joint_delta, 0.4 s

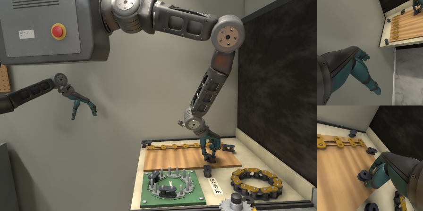R joints -26 78 -43 106 -15 -52 136, 240 -523 45, 3 -4 -100, 67 -74 5, 20, tips 15 22 124, 15 71 126, 6 43 74, -10 40 66. L joints -17 21 -17 130 27 -71 -17, 352 121 209, -1 -1 -100, -71 71 0, 96, tips 15 12 123, 21 -106 124, 4 -106 125, -13 -107 122. Torso joints 608. Base. Camera -713 -439 456, 97 14 -18, 14 -99 -5

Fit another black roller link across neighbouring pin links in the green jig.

R510463498465485511486492t500505500i500495500m499500500r500500500 Lt500500500i500500500m500500500r500500500 B500500500
